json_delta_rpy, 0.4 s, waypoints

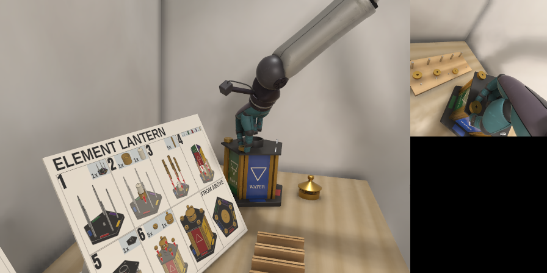R 533 -164 964, 0 0 -100, 45 -89 0, 12, tips 14 28 124, 15 67 125, 6 45 70, -10 42 61, -22 40 55. Base. Camera 432 821 1255, 20 -94 -26, -98 -21 3

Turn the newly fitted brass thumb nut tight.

{"arm": {"position": {"x": 0.2, "y": 0.1, "z": 0.1}, "rotation": {"roll": -0.2, "pitch": 0.4, "yaw": -0.4}, "grip": 0.07, "thumb": {"thumb_x": -14.8, "thumb_y": 4.5, "thumb_z": -0.1}, "index": {"index_x": 14.2, "index_y": -4.6, "index_z": 0.0}, "middle": {"middle_x": -0.1, "middle_y": -0.1, "middle_z": -0.9}, "ring": {"ring_x": 0.0, "ring_y": -0.1, "ring_z": -0.5}, "little": {"little_x": 0.2, "little_y": 0.0, "little_z": 0.1}}, "base": {"forward": 0.5, "left": 0.1, "turn_left": 0.0}}
